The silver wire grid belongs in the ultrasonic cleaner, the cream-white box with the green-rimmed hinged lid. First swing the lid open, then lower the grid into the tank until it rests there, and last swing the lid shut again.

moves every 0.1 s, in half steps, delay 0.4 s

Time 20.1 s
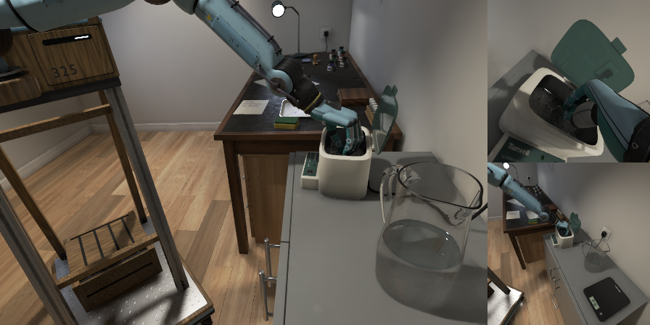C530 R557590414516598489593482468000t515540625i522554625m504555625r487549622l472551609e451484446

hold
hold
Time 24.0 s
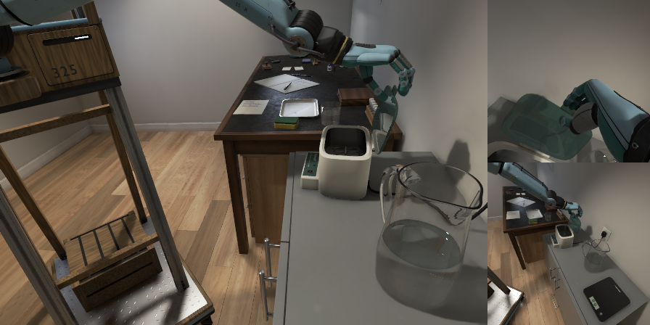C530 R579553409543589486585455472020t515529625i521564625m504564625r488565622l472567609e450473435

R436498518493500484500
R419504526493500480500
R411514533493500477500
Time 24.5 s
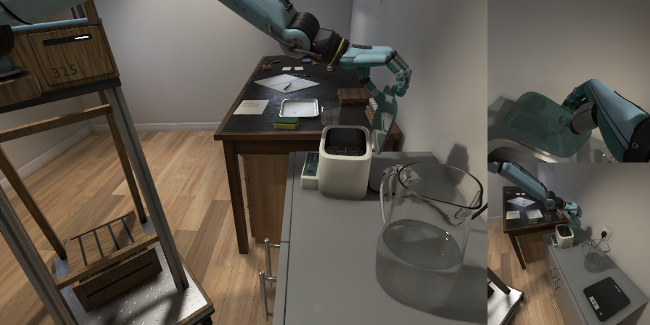C530 R576553409545588485584453472020t515529625i521565625m504564625r488565622l472567609e449470433

R415548529493498477500
R422560526493500477500
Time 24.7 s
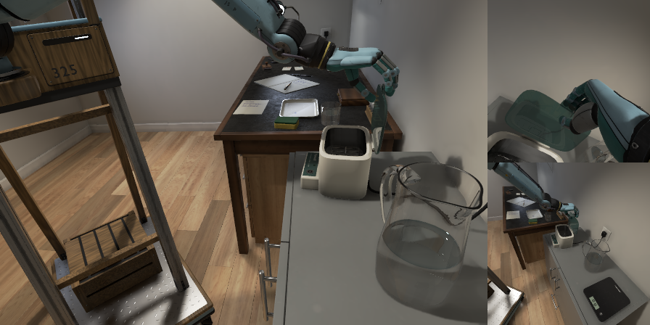C530 R570554411550585483581447473020t515529625i521564625m504565625r488565622l472567609e447465431

R429570521493500477500
R440574518493500477500
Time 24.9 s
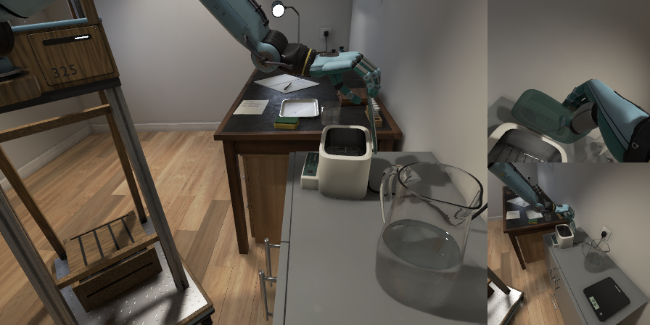C530 R563555414556581481577441474020t515529625i521564625m504565625r488565622l472567609e446461431

R451574515493500477500
R463564511494500483500
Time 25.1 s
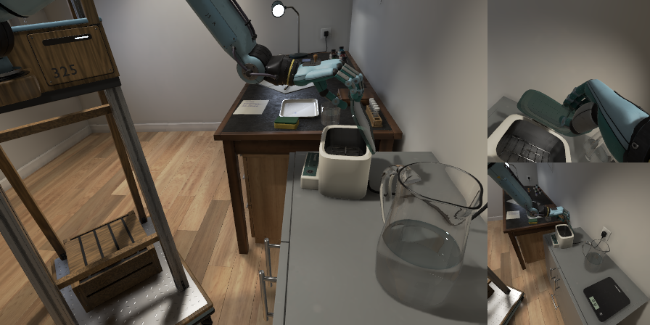C530 R556559417561576480573435476020t515529625i521564625m504565625r488565622l472567609e446461432

R474554508495500485500
R484542504495500488500
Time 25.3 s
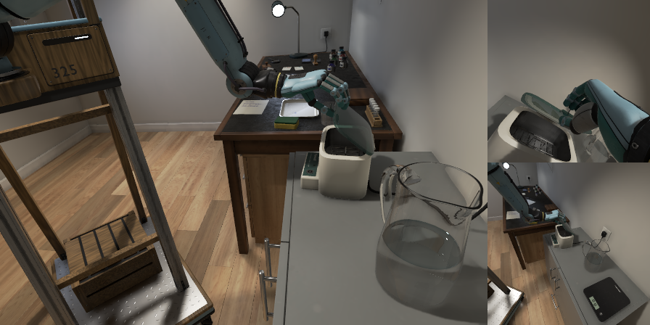C530 R550564418566572478568430478020t515529625i521564625m504565625r488565622l472567609e447465433

R486540503497500489500
R489536503498500492500
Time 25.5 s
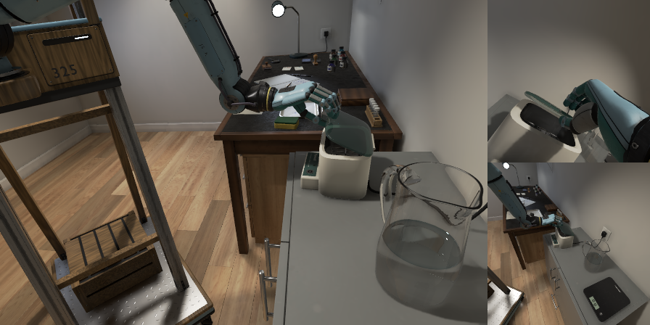C530 R546570420571567477563425479021t515529625i521564625m504565625r488565622l472567609e449472435

R492534502498500492500
R495520501
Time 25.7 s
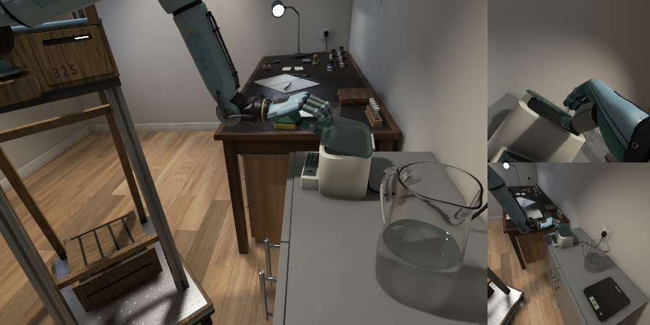C530 R544575420574563476560422480021t515529625i521564625m504565625r488565622l472567609e451477436

hold
hold
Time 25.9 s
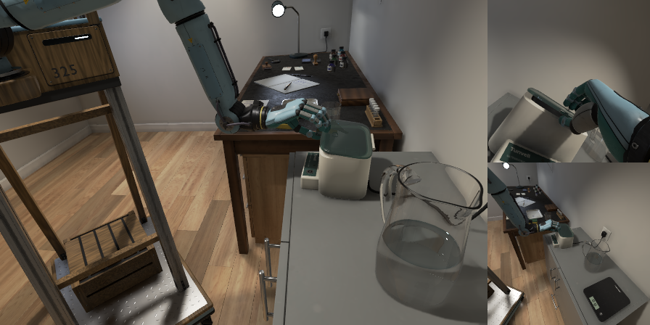C530 R543579421576560475557420481021t515529625i521564625m504565625r488565622l472567609e452482436

hold
R485498505t500498500i500502500m500502501r500502500l500502500
